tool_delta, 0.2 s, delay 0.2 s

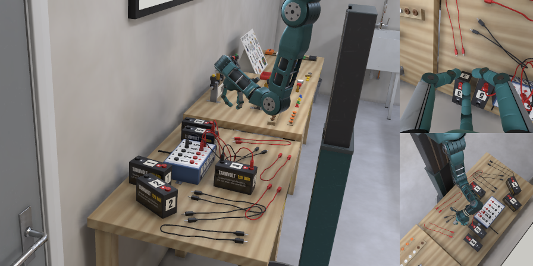R 200 663 1909, 14 95 27, -57 30 -76, 26, tips 0 -21 153, 19 11 153, -19 11 153. Base. Camera 888, 3 39 92, 100 -6 0

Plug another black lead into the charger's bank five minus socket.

R551473563536507513501i500500500m499500499 B500500500
